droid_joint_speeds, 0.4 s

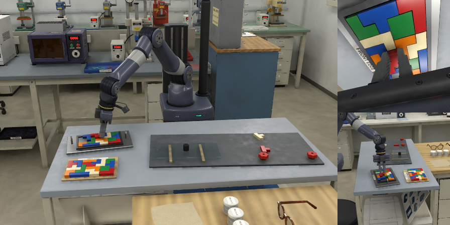R joints 39 53 60 -11 58 -132, 507 -412 42, 2 -22 -97, 99 13 0, 16. Torso joints 424. Base. Camera 1923 -259 716, -92 9 -38, 10 99 0

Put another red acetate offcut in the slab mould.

[0.00, 0.01, 0.00, 0.00, -0.01, 0.00, 0.89, 0.000, 0.000, 0.000, 0.000]
